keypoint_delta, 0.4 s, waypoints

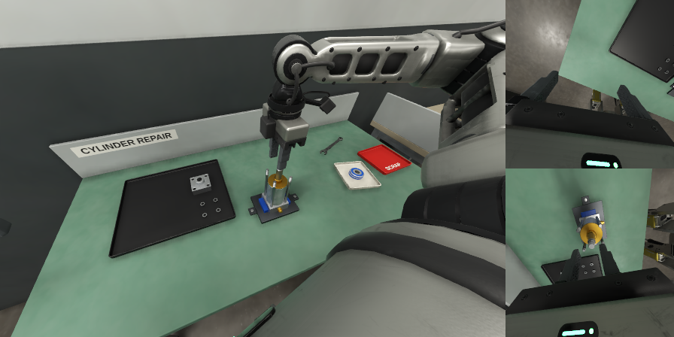R 61 277 313, -1 100 0, 35 1 -94, 36. L -409 224 77, 0 100 0, 84 0 54, 110. Base. Head -33 45. Camera 477, 0 71 71, 100 0 0

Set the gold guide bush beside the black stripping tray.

R508566499502501498502500498 L500500500 B500500500 E501500
